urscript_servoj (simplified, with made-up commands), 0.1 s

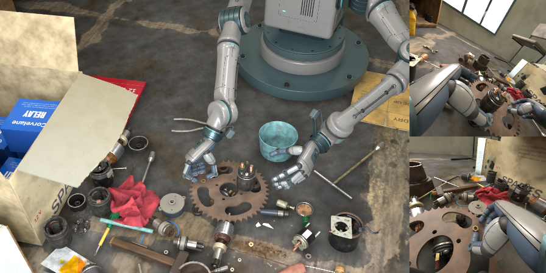R joints 90 -10 19 27 -57 -37 118, 804 -58 55, 35 35 -87, 68 -73 -2, 10, tips 17 27 104, 18 68 105, 7 36 86, -8 31 79, -18 32 70. L joints 72 50 89 79 13 4 -38, 725 139 134, 35 -85 -39, -92 -39 0, 90, tips 15 5 122, 21 -99 120, 4 -100 122, -13 -101 119, -28 -98 100. Torso joints 11. Camera 1613 375 1154, -63 -33 -70, -44 90 -3
right: servoj([1.5680, -0.1662, 0.3381, 0.4715, -1.0003, -0.6477, 2.0648])
right: rq_move(227)
right: set_thumb([0.017, 0.027, 0.104])
right: set_index([0.018, 0.068, 0.105])
right: set_middle([0.007, 0.036, 0.086])
right: set_ring([-0.008, 0.031, 0.079])
right: set_little([-0.018, 0.032, 0.070])
left: servoj([1.2540, 0.8644, 1.5462, 1.3854, 0.2325, 0.0684, -0.6560])
left: rq_move(10)
left: set_thumb([0.015, 0.005, 0.122])
left: set_index([0.021, -0.099, 0.120])
left: set_middle([0.004, -0.100, 0.122])
left: set_ring([-0.013, -0.101, 0.119])
left: set_little([-0.028, -0.098, 0.100])
set_torso([0.011])

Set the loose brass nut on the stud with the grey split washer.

right: servoj([1.5581, -0.1682, 0.3378, 0.4593, -0.9992, -0.6485, 2.0618])
right: rq_move(228)
right: set_index([0.017, 0.068, 0.105])
right: set_ring([-0.008, 0.031, 0.078])
right: set_little([-0.018, 0.033, 0.071])
left: rq_move(9)
left: set_index([0.021, -0.100, 0.121])
left: set_little([-0.028, -0.099, 0.100])
